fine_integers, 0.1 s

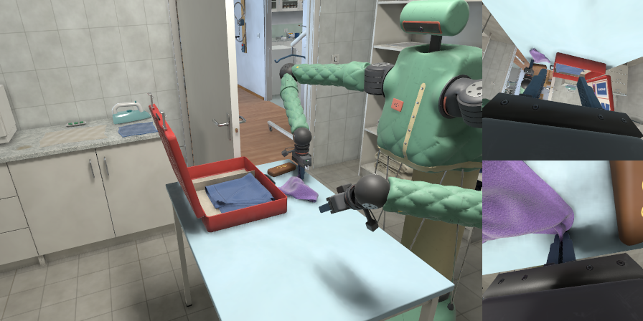R 419 -328 21, 0 0 -100, 0 -100 0, 3. L 647 244 228, 0 -77 -64, 100 0 0, 60. Base. Camera 1218 1010 808, -31 -86 -41, -93 36 -4
41867,-32803,2074,-31398,40,-5,341,64702,24421,22843,17035,16997,-7977,5956,0,0,0

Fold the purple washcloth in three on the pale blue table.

42210,-32542,3263,-31396,-234,11,0,64705,24417,22846,17034,16996,-7979,5956,0,0,-4
